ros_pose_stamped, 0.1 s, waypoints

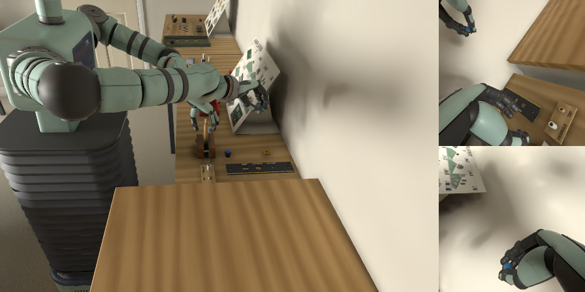R 605 -225 282, 57 2 -82, 67 57 48, 4, tips 12 30 105, 20 47 105, 5 48 106. L 456 -131 155, 1 -2 -100, -96 28 -1, 31, tips 12 -17 105, 20 -61 105, 5 -61 106. Base. Camera 429 -927 673, 8 80 -59, 100 -7 3
right_pose: {position: {x: 0.6049, y: -0.2248, z: 0.2817}, orientation: {x: 0.439, y: 0.847, z: 0.145, w: 0.261}}
right_gripper: {position: 0.0044}
right_thumb: {thumb_x: 0.0121, thumb_y: 0.0304, thumb_z: 0.1045}
right_index: {index_x: 0.0204, index_y: 0.0466, index_z: 0.1054}
right_middle: {middle_x: 0.0048, middle_y: 0.0481, middle_z: 0.1056}
left_pose: {position: {x: 0.4556, y: -0.1314, z: 0.1551}, orientation: {x: 0.602, y: -0.799, z: 0.011, w: 0.004}}
left_gripper: {position: 0.0308}
left_thumb: {thumb_x: 0.0123, thumb_y: -0.0175, thumb_z: 0.1046}
left_index: {index_x: 0.0200, index_y: -0.0608, index_z: 0.1050}
left_middle: {middle_x: 0.0052, middle_y: -0.0610, middle_z: 0.1055}
base: {forward: 0.0000, left: 0.0000, turn_left: 0.000}

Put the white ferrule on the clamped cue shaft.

right_pose: {position: {x: 0.6049, y: -0.2246, z: 0.2821}, orientation: {x: 0.440, y: 0.849, z: 0.141, w: 0.256}}
right_gripper: {position: 0.0000}
right_thumb: {thumb_x: 0.0120, thumb_y: 0.0407, thumb_z: 0.1016}
right_index: {index_x: 0.0185, index_y: 0.0427, index_z: 0.1030}
right_middle: {middle_x: 0.0052, middle_y: 0.0422, middle_z: 0.1024}
left_pose: {position: {x: 0.4631, y: -0.1419, z: 0.1303}, orientation: {x: 0.612, y: -0.791, z: 0.022, w: 0.008}}
left_gripper: {position: 0.0311}
left_thumb: {thumb_x: 0.0124, thumb_y: -0.0175, thumb_z: 0.1046}
left_index: {index_x: 0.0209, index_y: -0.0611, index_z: 0.1060}
base: {forward: 0.0008, left: -0.0004, turn_left: 0.001}
